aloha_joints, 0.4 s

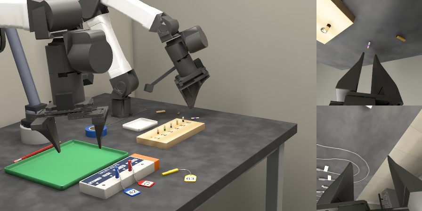R joints -2 27 62 85 91 51, 444 -286 157, 11 -3 -99, 80 60 7, 75. L joints -15 -23 140 39 102 26, 273 375 49, 33 31 -89, -68 73 0, 22. Camera 1117 -959 495, -56 78 -27, 81 58 -3
[-0.257, -0.401, 2.448, 0.676, 1.787, 0.446, 0.29, -0.043, 0.473, 1.083, 1.477, 1.594, 0.890, 1.00]

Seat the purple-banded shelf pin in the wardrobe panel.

[-0.169, -0.530, 2.663, 0.424, 1.921, 0.462, 0.29, -0.043, 0.473, 1.083, 1.477, 1.594, 0.890, 1.00]
